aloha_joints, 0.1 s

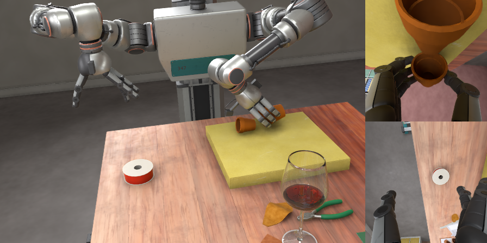R joints 125 48 -115 78 -68 97 116, 575 -345 247, 0 0 -100, 0 100 0, 126, tips 0 -76 145, 23 103 129, 0 74 147, -23 103 129. L joints 111 13 -120 94 -78 105 -104, 472 175 89, -7 65 -75, -100 -8 1, 52, tips 0 40 145, 23 -32 147, 0 -29 147, -23 -23 146. Torso joints 689. Camera 1636 -146 687, -89 2 -45, 7 99 -8
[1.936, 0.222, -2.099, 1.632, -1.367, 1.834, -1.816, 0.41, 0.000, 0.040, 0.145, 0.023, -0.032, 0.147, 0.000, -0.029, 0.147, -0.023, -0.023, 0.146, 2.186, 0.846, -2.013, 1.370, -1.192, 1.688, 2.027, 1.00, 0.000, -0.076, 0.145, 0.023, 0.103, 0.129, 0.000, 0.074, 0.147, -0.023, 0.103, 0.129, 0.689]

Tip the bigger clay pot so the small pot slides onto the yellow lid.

[1.937, 0.220, -2.099, 1.632, -1.367, 1.834, -1.815, 0.30, 0.000, 0.020, 0.141, 0.023, -0.020, 0.145, 0.000, -0.017, 0.144, -0.023, -0.013, 0.144, 2.187, 0.846, -2.013, 1.370, -1.192, 1.688, 2.027, 1.00, 0.000, -0.075, 0.145, 0.023, 0.103, 0.129, 0.000, 0.074, 0.147, -0.023, 0.103, 0.129, 0.689]
